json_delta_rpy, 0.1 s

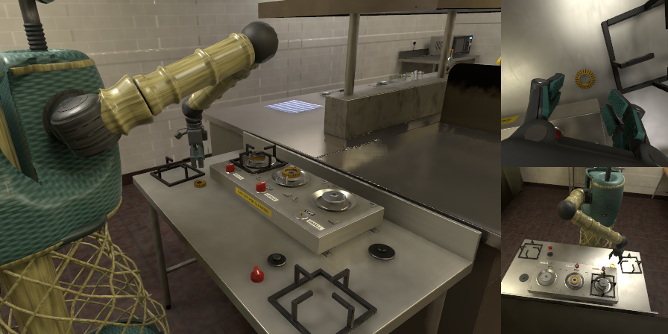R 562 82 937, 1 -1 -100, 61 79 0, 76. Base. Camera -172 -1105 1475, 60 70 -38, 75 -66 -3

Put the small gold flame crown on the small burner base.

{"arm": {"position": {"x": -0.2, "y": 1.3, "z": -4.9}}}
